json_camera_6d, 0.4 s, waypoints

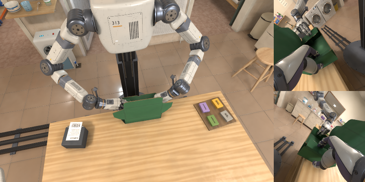R -98 107 1014, 42 47 78, 89 -36 -27, 57, tips 15 11 124, 23 82 125, 7 84 125, -10 41 66, -21 40 59. L 141 84 1048, -8 58 81, 99 -8 15, 3, tips 14 -36 123, 23 -54 126, 4 -55 124, -10 -45 57, -22 -41 52. Base. Camera 1762, -4 -56 -82
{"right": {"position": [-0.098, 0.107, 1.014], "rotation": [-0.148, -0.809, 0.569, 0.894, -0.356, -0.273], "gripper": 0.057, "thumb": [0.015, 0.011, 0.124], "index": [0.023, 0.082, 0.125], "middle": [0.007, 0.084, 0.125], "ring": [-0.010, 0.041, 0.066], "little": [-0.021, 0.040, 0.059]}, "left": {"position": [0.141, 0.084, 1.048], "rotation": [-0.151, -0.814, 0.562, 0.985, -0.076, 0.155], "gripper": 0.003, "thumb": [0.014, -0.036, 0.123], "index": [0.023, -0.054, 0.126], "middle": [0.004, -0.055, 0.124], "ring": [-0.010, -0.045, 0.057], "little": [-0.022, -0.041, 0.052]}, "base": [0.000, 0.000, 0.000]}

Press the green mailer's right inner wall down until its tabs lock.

{"right": {"position": [-0.103, 0.115, 1.023], "rotation": [-0.145, -0.813, 0.564, 0.910, -0.334, -0.246], "gripper": 0.043, "thumb": [0.015, 0.010, 0.124], "index": [0.023, 0.081, 0.125], "middle": [0.006, 0.062, 0.121], "ring": [-0.010, 0.041, 0.066], "little": [-0.021, 0.040, 0.059]}, "left": {"position": [0.144, 0.089, 1.059], "rotation": [-0.162, -0.820, 0.549, 0.987, -0.141, 0.080], "gripper": 0.000, "thumb": [0.020, -0.068, 0.107], "index": [0.020, -0.037, 0.117], "middle": [0.005, -0.042, 0.117], "ring": [-0.010, -0.043, 0.056], "little": [-0.021, -0.041, 0.052]}, "base": [0.000, 0.000, 0.000]}
